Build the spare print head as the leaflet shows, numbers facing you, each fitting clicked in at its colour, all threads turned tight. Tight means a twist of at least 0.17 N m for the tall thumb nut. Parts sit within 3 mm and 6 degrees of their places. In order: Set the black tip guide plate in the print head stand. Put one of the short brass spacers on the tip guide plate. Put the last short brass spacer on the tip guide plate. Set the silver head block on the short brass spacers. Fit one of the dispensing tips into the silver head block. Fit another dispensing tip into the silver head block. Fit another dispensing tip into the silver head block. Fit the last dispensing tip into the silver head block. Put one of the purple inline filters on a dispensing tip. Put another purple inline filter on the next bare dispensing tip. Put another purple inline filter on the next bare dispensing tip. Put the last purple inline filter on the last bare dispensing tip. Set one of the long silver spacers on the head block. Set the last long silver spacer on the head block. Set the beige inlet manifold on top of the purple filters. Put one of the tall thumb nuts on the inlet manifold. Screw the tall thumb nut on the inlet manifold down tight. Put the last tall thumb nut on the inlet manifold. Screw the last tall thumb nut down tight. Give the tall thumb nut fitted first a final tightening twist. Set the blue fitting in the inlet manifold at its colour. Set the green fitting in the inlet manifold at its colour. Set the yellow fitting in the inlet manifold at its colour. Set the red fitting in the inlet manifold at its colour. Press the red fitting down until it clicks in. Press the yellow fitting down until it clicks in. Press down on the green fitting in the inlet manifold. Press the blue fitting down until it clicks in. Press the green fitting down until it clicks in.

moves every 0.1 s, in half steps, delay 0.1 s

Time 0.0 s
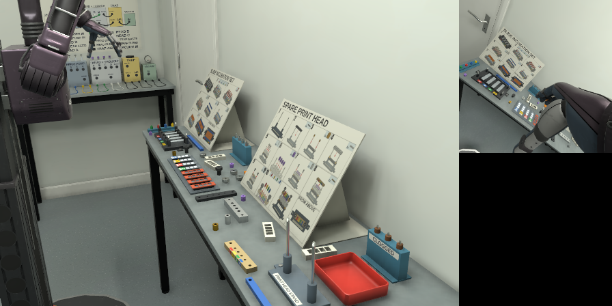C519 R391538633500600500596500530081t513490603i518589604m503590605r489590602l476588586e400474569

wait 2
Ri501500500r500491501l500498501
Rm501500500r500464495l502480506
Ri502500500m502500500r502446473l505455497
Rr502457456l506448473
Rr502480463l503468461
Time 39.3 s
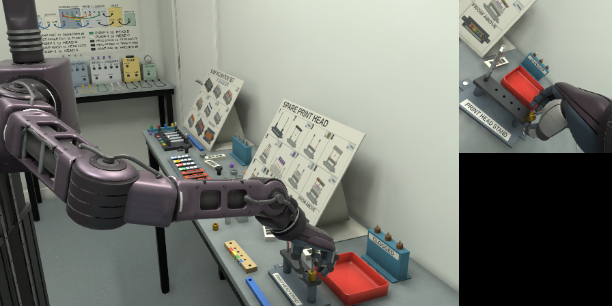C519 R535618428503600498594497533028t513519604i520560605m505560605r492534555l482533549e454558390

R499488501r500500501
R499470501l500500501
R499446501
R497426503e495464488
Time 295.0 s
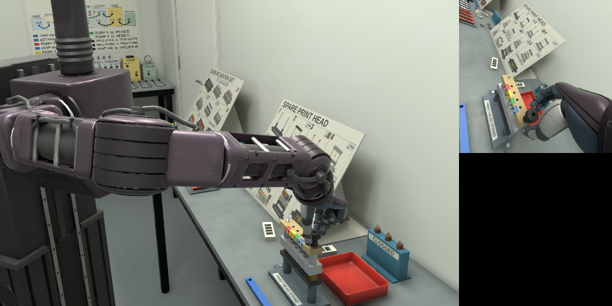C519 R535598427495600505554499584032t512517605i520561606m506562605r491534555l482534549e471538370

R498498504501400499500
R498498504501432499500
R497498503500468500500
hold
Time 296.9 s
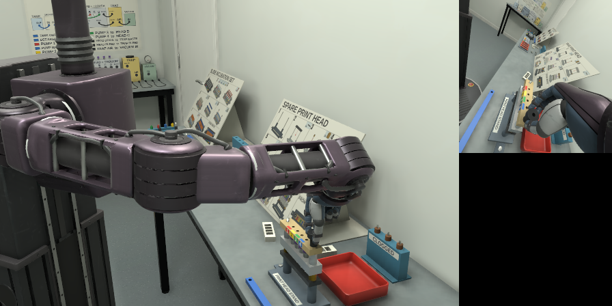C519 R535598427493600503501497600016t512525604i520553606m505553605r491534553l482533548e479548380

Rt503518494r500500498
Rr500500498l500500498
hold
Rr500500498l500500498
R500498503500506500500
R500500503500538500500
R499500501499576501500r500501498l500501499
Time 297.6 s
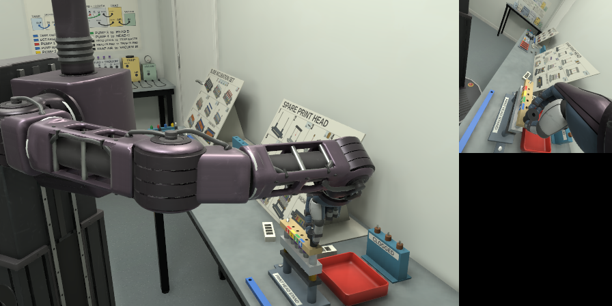C519 R535598428493600503502497600016t512524604i520553606m505553605r492534549l482533545e479548380

R499500501497600500500e453444443
R499500501499602499500
R499498501501586499500e476406489
R498498504501570499500r500501499l500501499
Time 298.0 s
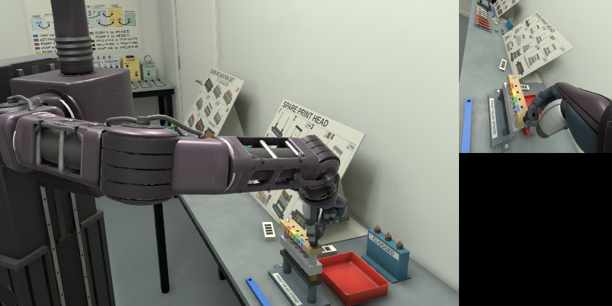C519 R535598427495600504555499583016t512524604i520553606m505552605r492534548l482534544e472539370

R500500506501562499500e506380554
R498498504501550499500
R500498503501528501500
hold
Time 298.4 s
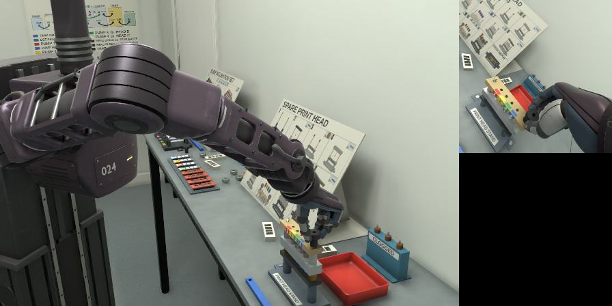C519 R535598428499600507585497553016t511524604i520552606m505552605r492535547l481535543e472518378

hold
hold
Rt503516495i499492497m500494497r500501500
Rt501506499i500497499m500498499
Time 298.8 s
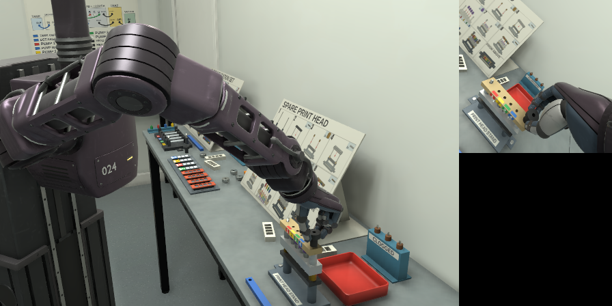C519 R535598428499600507587498550016t511524604i520552606m505552605r492535547l481535543e472516380

Rt500499500i500501500m500501500r500499500
Rt500497500i499503500m500503500r500499500
Rt500496500i499505500m500505500
Rt501493500i500510500m500508500r500499502l500500501
Rt501495500i500507500r500499505l501498504
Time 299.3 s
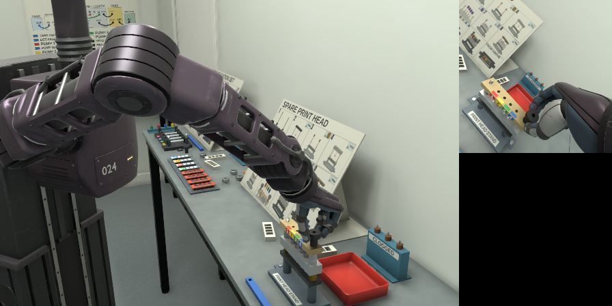C519 R535598428499600507587498549024t511520605i520556606m506557605r492535547l481535543e472516380

Rt501498500r500499504l500499503
Rm500501500l501498505
Rr500501503
Rr500500504l500499503
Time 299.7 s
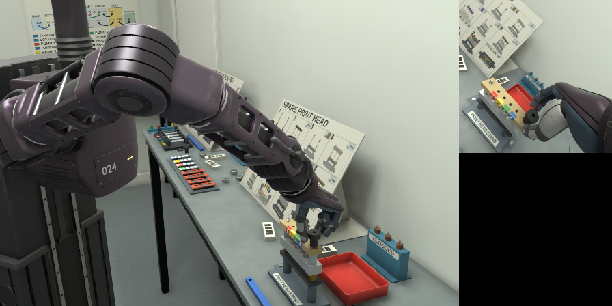C519 R535598428498600507587498549033t512517605i520562606m506562605r492534551l482533547e472516380

Ri500499500r500501503e497504494
Rr500500502l500500501
Re496512487
R498498504500498500500
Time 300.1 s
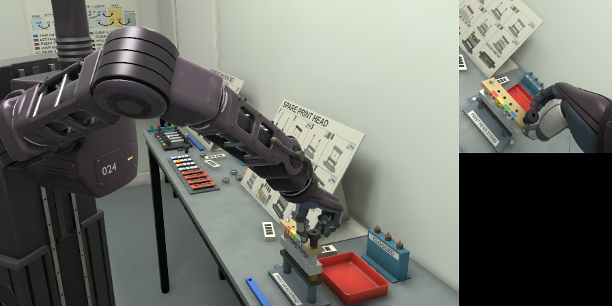C519 R535598428498600507587498549032t512517605i520561606m506562605r492534555l482533550e472517379

R500500503500482500500
R500500503500462500500
R499500501500450500500
R497500500500440500500
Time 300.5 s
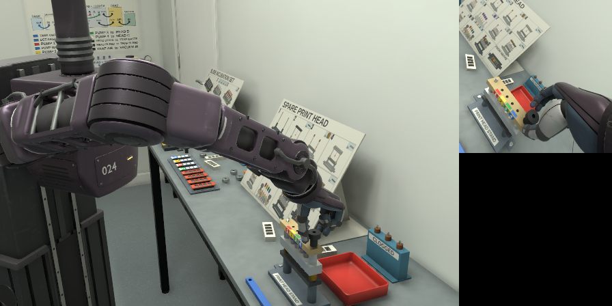C519 R535598428497600507578498562032t512517605i520561606m506562605r492534555l482533550e471525374

R499500501499424499500
R500500503500406500500e525582518
R500500506501398499500
R500498506501402499500
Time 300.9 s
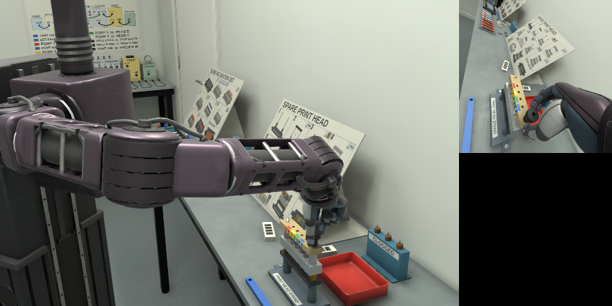C519 R535598427494600504537498593032t512517605i520561606m506562605r492534555l482533550e473542371

R498500504501436499500
R497498503500472500500
hold
hold
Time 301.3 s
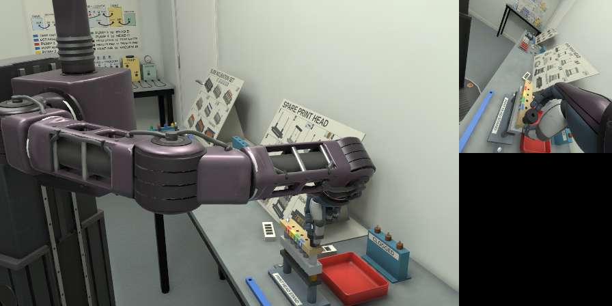C519 R535598428493600504501496600032t512517605i520561606m506562605r492534555l482533550e479549380

hold
hold
R500500503t501506500i500494500m500495500
hold
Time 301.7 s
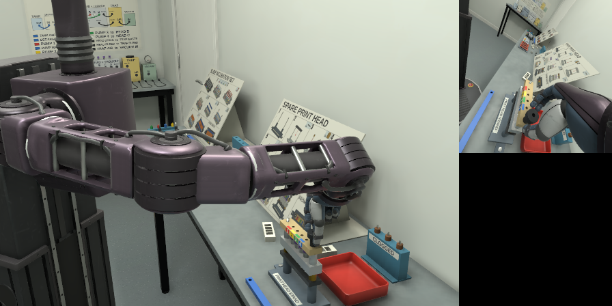C519 R535598428493600503501497600032t512517605i520561606m506562605r492534555l482533550e479548380

Ri500494500m500495500
Rt500505500i500494500m500495500
Rt500504500i500494500m500495500
Rt500499500i500499499m500495500
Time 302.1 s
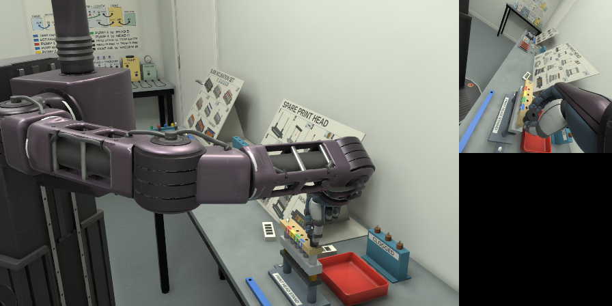C519 R535598428493600503501497600019t513523605i520554606m506555605r492534555l482533550e479548380

Rt500504499i500496499m500498500
Rt501512497i499493498m499496498r500500498l500500499
Rt501518495i499490497m499494497l501500498
Rt501514496i498492498m500495498r500500497
Rt501514496i498491497m500494498l501500498
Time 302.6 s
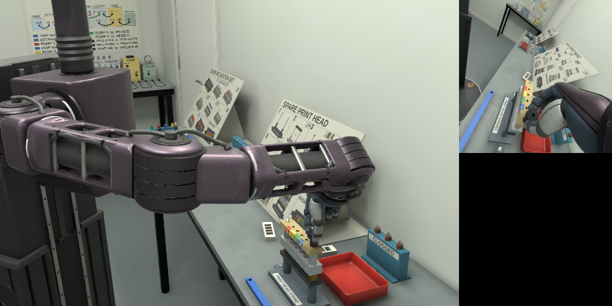C519 R535598428493600503501497600016t513524605i521553606m505553605r492534554l482533549e479548380

Rr500500498l500500498
Rr500500498l500500498
Rr500500498l500500498
Rt502515495m500494497r499500498
Ri498490497r499500498l500501498
R500500503499508499500t502516495m500493497r500500498
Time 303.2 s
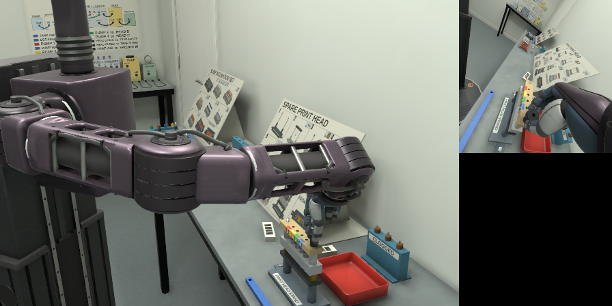C519 R535598428493600503501497600016t513524604i520553606m505553605r492534550l482533545e479548380

R500500503497542500500r500501498e477482466
R499500501499578501500l500501499
R500500500500600500500t502518494i498489496e456444446
R499500501501600499500t502519494m500493497r500501499
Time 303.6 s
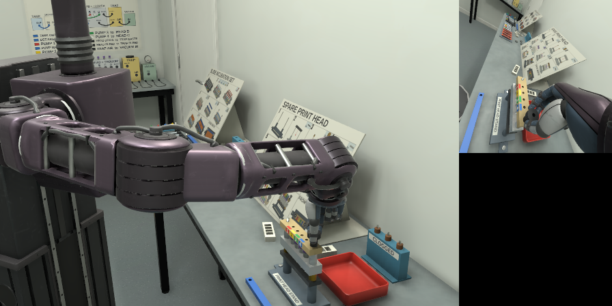C519 R535598428494600504534498594016t513524604i520552606m505553605r492535548l482534544e476545374

R499498501501586499500l500501499
R498500504501570499500r500501499e493402520
R500500506500562500500e510378561
R500498503500548500500
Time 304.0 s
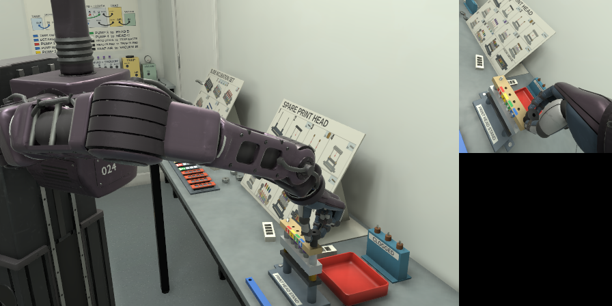C519 R535598428498600507578497563016t512524604i520552606m506553605r492536547l482535543e471530371

hold
hold
hold
hold
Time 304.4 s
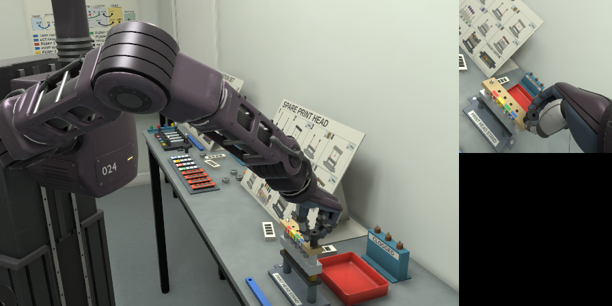C519 R535598428499600507587497550016t512524604i520552605m506553605r492536547l482535543e472516380

Rt503514496i498492498m499494498
Rt501505499i499497499m500498499
Rt500499500i500501500m500501500
Rt500497500i500503500m501503500
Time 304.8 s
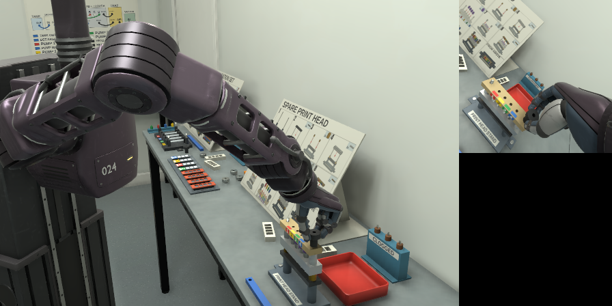C519 R535598428499600507587498550018t512523605i520553606m505554605r492536547l482535543e472516380

Rt500495500i500505500m500505500
Rt500493499i500509499m500509500r500500503l500499503
Rt500496499i500507499m500506500r500499503
Rt500498500i500504500m500503500r500498506l501498505
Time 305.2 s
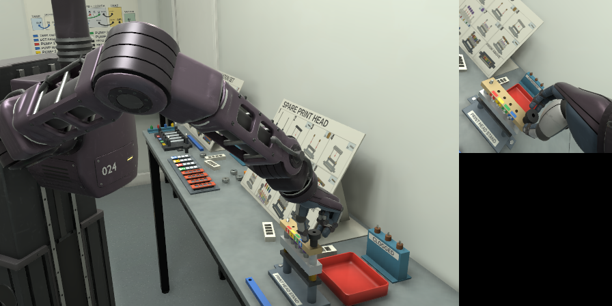C519 R535598428499600507587498550030t512517604i520560605m506561605r492536548l481535544e472516380

Rr500499504l500499502
Rr500500503e499506493
Rt501501500r500500502l500500501
Re498512489
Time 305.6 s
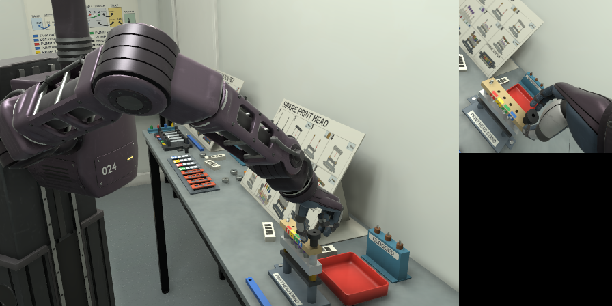C519 R535598428499600507587498550033t512517604i520562606m506562605r492534553l481533547e472517380

R499500501500498500500r500500502
R500500503500482500500l501500502
R500500503500462500500r500500501
R499500501500448500500
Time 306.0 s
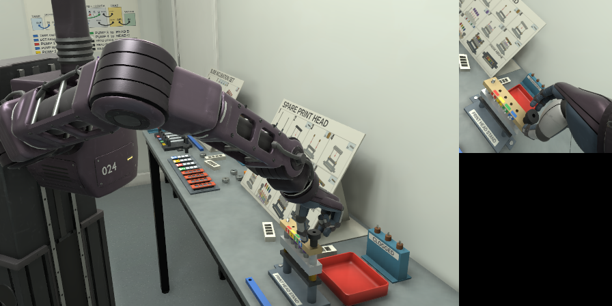C519 R535598428498600507583498556032t513517604i520562606m506562605r492534555l482533549e472520377

R497500500500440500500
R500500503500422500500
R501500504500404500500e529584522
R500500506500396500500
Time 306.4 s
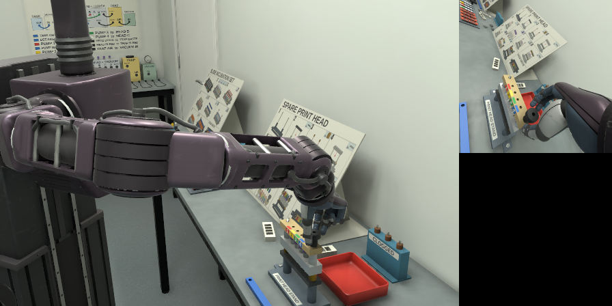C519 R535598427495600505551498586032t513517604i520562606m506562605r492534555l482533550e471539370

R498498504501406499500
R497498506501440499500
hold
hold
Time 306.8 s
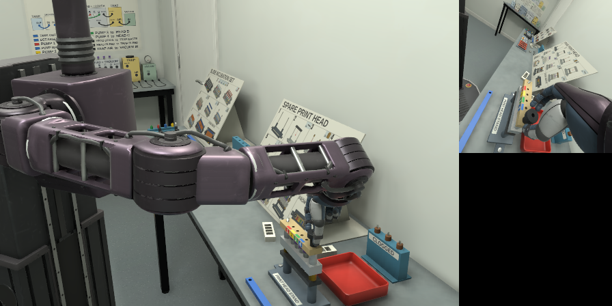C519 R535598428493600504501496600032t513517604i520562606m506562605r492534555l482533550e479549379

R497500500
hold
hold
Rt500505500i500494500m500496500
hold
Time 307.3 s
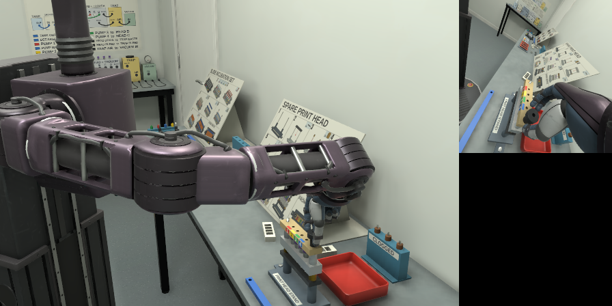C519 R535598428493600503501497600032t513517604i520562606m506562605r492534555l482533550e479549380

Ri500494500m500496500
Rt500504500i500494500m500496500
Rt500504500i500494500m500496500
Rt500501500i500494499m500496500
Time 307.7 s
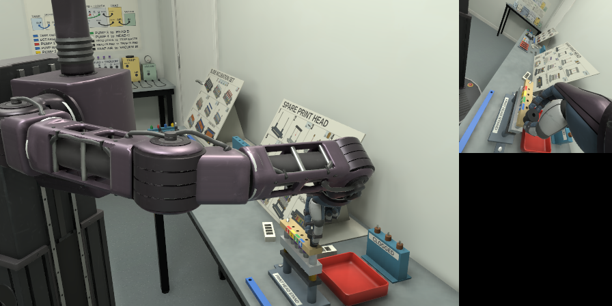C519 R535598428493600503501497600020t513522604i520554606m506556605r492534555l482533550e479549380

Rt500499500i499498499m500496500
Rt500501499i499497499m499500500
Rt501509498i499495499m499498499r500500499
Rt501516496i499492498m499495498r500500497l500500498
Rt501519494i498489497m500492497
hold
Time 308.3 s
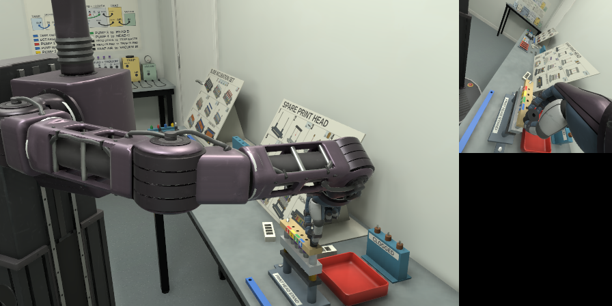C519 R535598428493600503501497600017t513524604i521552606m505554605r492534554l482533549e479549380

Ri498489496r500500498l500500498
Rr500500498
Rr500500498l500500498
hold
R500498503499510501500r500500498l500501498
R500500503497546500500e476480465
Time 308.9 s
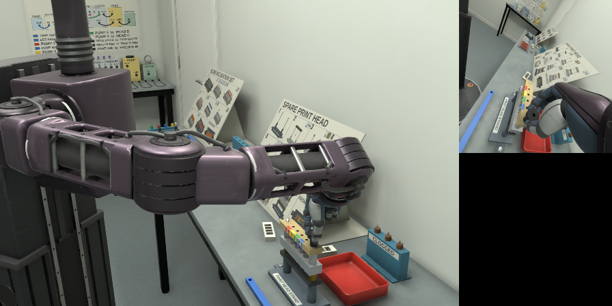C519 R535598428493600503501497600015t513524604i521551606m505553605r492534550l482533545e479549380

R501500501497580500500
R500498500499602499500r500501498l500501498e456440446
R499500501501600499500
R499498501501584499500e478406493
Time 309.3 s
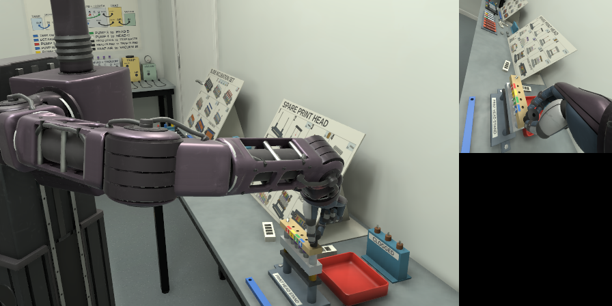C519 R535598428495600504551499586015t512524604i521551605m505554605r492534548l482535543e473542372

R500498503501568499500
R501500504500560500500t503517495i497491497r499501499e510376564
R500498503501546499500t502512497i498493498m500495498
hold
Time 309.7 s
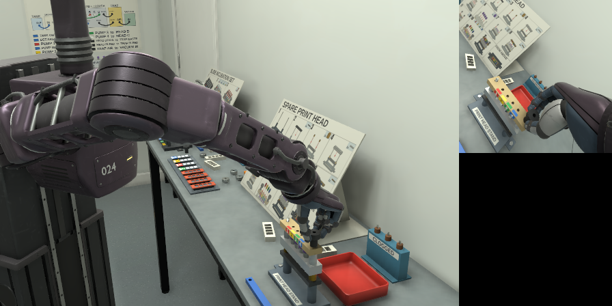C519 R535598428499600507585497552016t512524604i520551605m505553605r491535547l482535543e472517380

R499500501501508501500r500501500
R500500500t503514496
hold
hold
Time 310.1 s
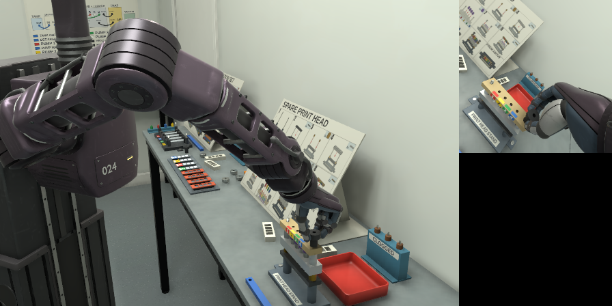C519 R535598428499600508587498550016t512524604i521551606m506554605r492536547l482535543e472515381

Rt502510497i499495498m500496498
Rt500503500i500498500m500499500
Rt500499500i500501500m500501500e499504496
Rt500497500i500503500m500503500
Rt500495500i500507500m500505500
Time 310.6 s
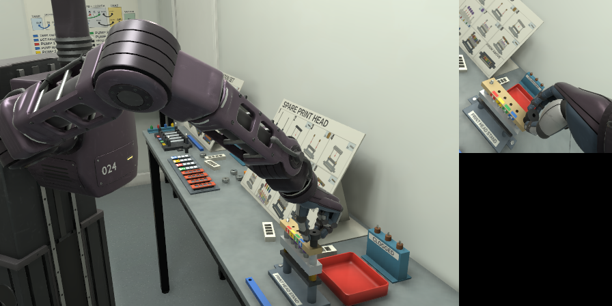C519 R535598428499600507587498550018t512523605i521552606m506555605r492536547l482535543e472515381

Rt501492500i499512499m500508500r500500503l500499501
Rt501496500i499509499m500505500r500498505l500498505
Ri499504500r500497504l500499504
Rt500501500r500499504l501498503
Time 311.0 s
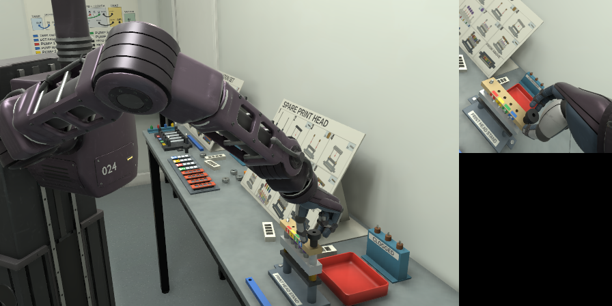C519 R535598428498600507587498549033t512516604i520562605m506562605r492536549l482534544e472516381

Ri500499500r500499504l501499502e497504494
Rr500501503l501499502e498508491
Rr500500502e498512489
R499498501500496500500l500500501
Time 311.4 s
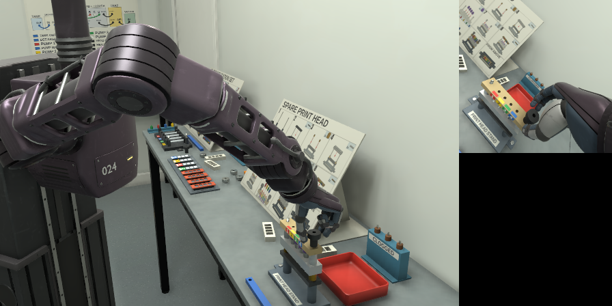C519 R535598428499600507587498550032t512517604i520562605m506562605r492534554l482532548e472517380

R500498503499478499500l500500501
R500500503499460499500
R499500501500448500500
R500500500500438500500
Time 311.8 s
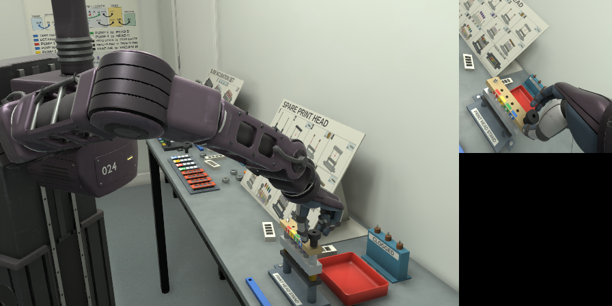C519 R535598428498600506580498560032t512517604i520562605m506562605r492534555l482532549e471525374

R500500503499420501500
R500500503500406500500e531576525
R500500506501396499500
R498498504501408499500
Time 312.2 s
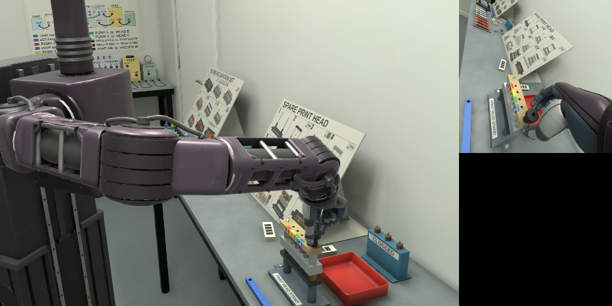C519 R535598427494600504542498591032t512517604i520562605m506562605r492534555l482532549e473543372

R497500506500444500500
hold
hold
hold
